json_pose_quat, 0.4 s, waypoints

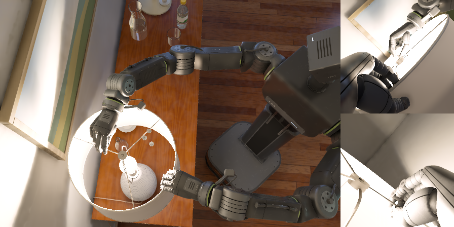R 742 -273 659, 60 39 -70, 62 33 72, 0, tips 13 37 103, 20 46 105, 4 44 104, -9 36 47, -18 35 43. L 645 -77 655, 25 -44 -86, -37 78 -51, 7, tips 13 -30 104, 18 -51 106, 3 -48 105, -11 -53 103, -23 -60 92. Camera 743 23 1554, -24 -27 -93, -76 65 1
{"right": {"position": [0.742, -0.273, 0.659], "rotation": [0.174, 0.464, 0.796, 0.348], "gripper": 0.000, "thumb": [0.013, 0.037, 0.103], "index": [0.020, 0.046, 0.105], "middle": [0.004, 0.044, 0.104], "ring": [-0.009, 0.036, 0.047], "little": [-0.018, 0.035, 0.043]}, "left": {"position": [0.645, -0.077, 0.655], "rotation": [0.074, -0.215, 0.941, -0.253], "gripper": 0.007, "thumb": [0.013, -0.030, 0.104], "index": [0.018, -0.051, 0.106], "middle": [0.003, -0.048, 0.105], "ring": [-0.011, -0.053, 0.103], "little": [-0.023, -0.060, 0.092]}}

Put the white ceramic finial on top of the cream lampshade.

{"right": {"gripper": 0.027, "thumb": [0.013, 0.019, 0.104], "index": [0.020, 0.059, 0.106], "middle": [0.005, 0.059, 0.105], "ring": [-0.008, 0.035, 0.053], "little": [-0.019, 0.034, 0.046]}, "left": {"position": [0.645, -0.077, 0.654], "rotation": [0.074, -0.215, 0.940, -0.253], "gripper": 0.032, "thumb": [0.013, -0.017, 0.104], "index": [0.018, -0.063, 0.105], "middle": [0.003, -0.062, 0.105], "ring": [-0.011, -0.064, 0.103], "little": [-0.023, -0.071, 0.092]}}
